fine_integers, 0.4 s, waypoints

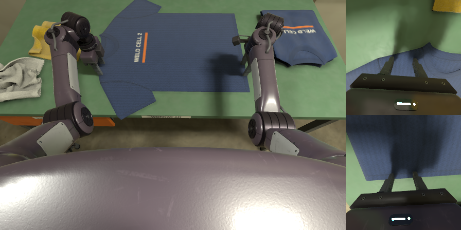R 609 -317 820, 0 0 -100, 100 0 0, 51. L 613 320 820, 0 0 -100, 100 0 0, 51. Base. Head 0 66. Camera 117 0 1420, 40 0 -92, 0 -100 0
60871,-31673,81962,22203,22213,36,5097,61328,31965,81961,-22175,-22248,56,5097,0,0,0,3,11511

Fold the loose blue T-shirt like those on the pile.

60800,-31665,81540,22210,22202,44,5097,61320,31949,81522,-22173,-22255,54,5097,-3,9,-2,-2,11509
